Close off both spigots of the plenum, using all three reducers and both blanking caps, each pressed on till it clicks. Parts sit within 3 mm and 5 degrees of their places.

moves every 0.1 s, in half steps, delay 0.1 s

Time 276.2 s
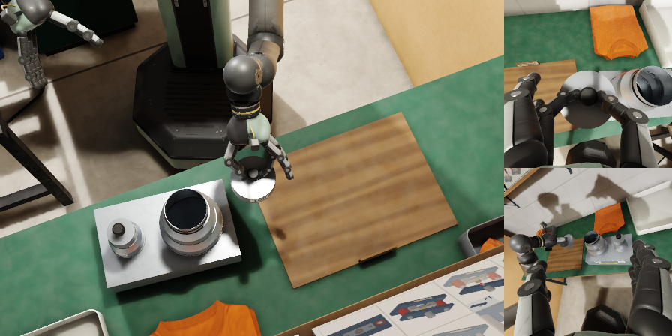C571 R404786409555551434417536458126t500425645i523574647m500574647r477574647e306785482 L492836367507577437401501490020t500520644i523423645m500482645r477421645e503860458

L416466493499516503500
L424474496501514502500
L438486498500512500500
L452498498498510501500
L473508500
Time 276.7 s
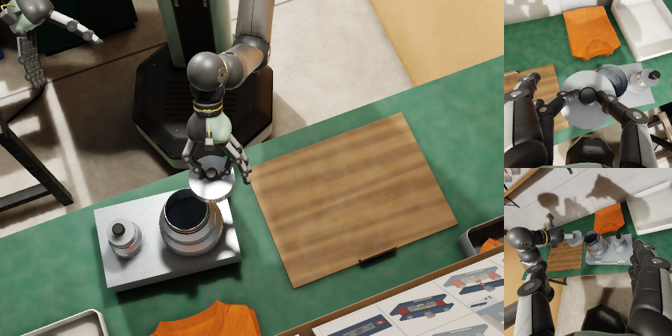C571 R404786409555551434417536458126t500425645i523574647m500574647r477574647e306785482 L472831365499577436400500502020t500520644i523423645m500482645r477421645e495856453

L492512502
L502508504
hold
hold
hold
hold
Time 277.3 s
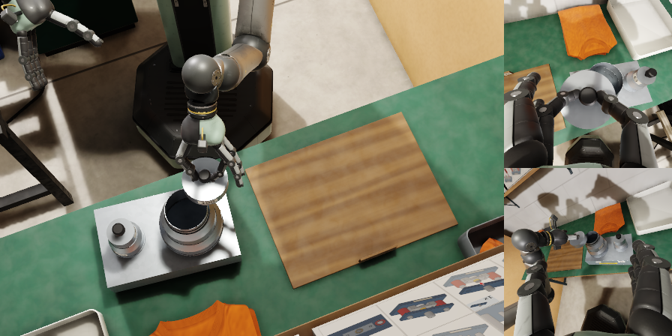C571 R404786409555551434417536458126t500425645i523574647m500574647r477574647e306785482 L470833365498577436400500502020t500520644i523423645m500482645r477421645e495857454

hold
L505498502
hold
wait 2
L487500487
L470500468
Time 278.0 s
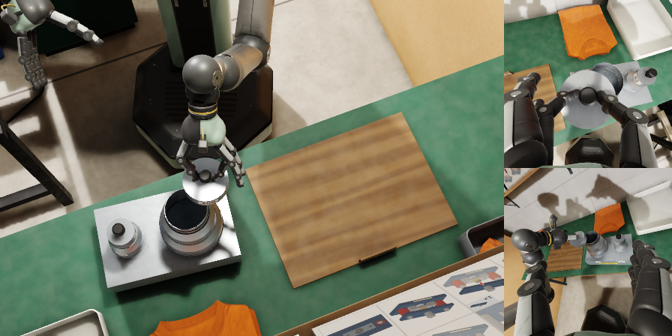C571 R404786409555551434417536458126t500425645i523574647m500574647r477574647e306785482 L471833365498577436400500502020t500520644i523423645m500482645r477421645e495857455

L461504455
L460506453
L468510463
L478514478
L489520492
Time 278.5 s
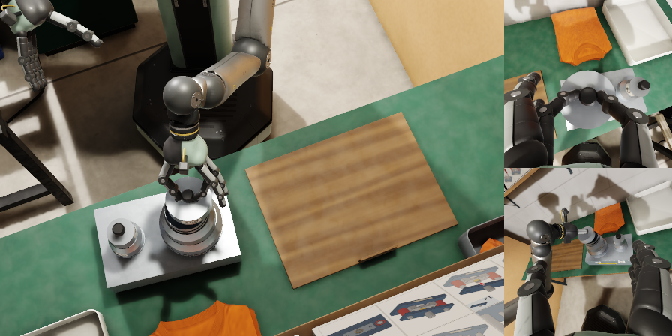C571 R404786409555551434417536458126t500425645i523574647m500574647r477574647e306785482 L460836352499577436400500502020t500520644i523423645m500482645r477421645e496850447

L500522500
L504526503
L502526504
L501528502
L503528501
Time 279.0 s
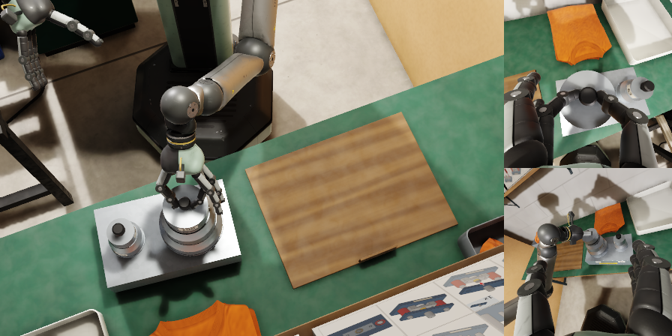C571 R404786409555551434417536458126t500425645i523574647m500574647r477574647e306785482 L459843352499577436400500502020t500520644i523423645m500482645r477421645e499853450

L504528503
L504528503
L504532503
L504536500
L504536500
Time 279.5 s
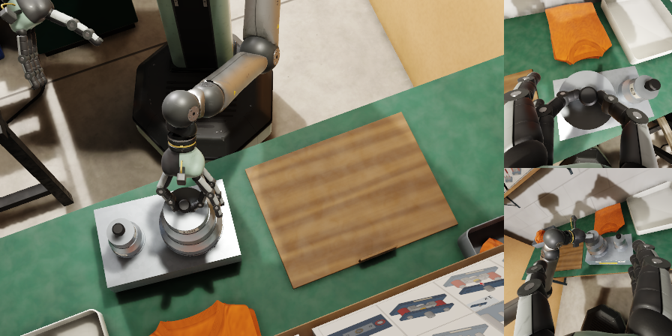C571 R404786410555550434417536458126t500425645i523574647m500574647r477574647e306784482 L459847352498575434400499502020t500520643i523423645m500482645r477421645e501854451

hold
hold
L505528502t500484494m500526489
L505518502t500501500m500501500
L505512502m500500501
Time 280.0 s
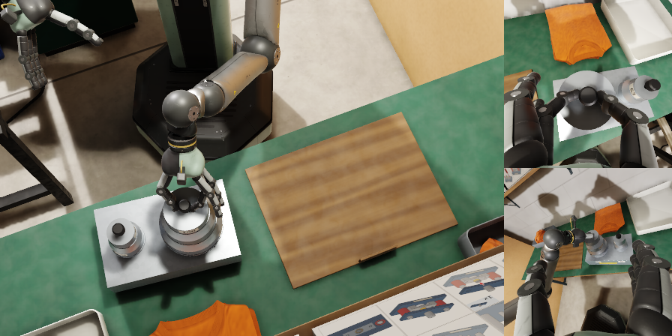C571 R404786409555550434417536458126t500425645i523574647m500574647r477574647e306785482 L459847352498576435400500502022t500521643i523423645m500481645r477421645e501854451

L505504502
L506492504t500501500m500500499
L504486504i500498499m500499500r500498499
L504478503t500504500i500497499m500494500r500497499
L502470504t500509500i500486493m500489500r500487493
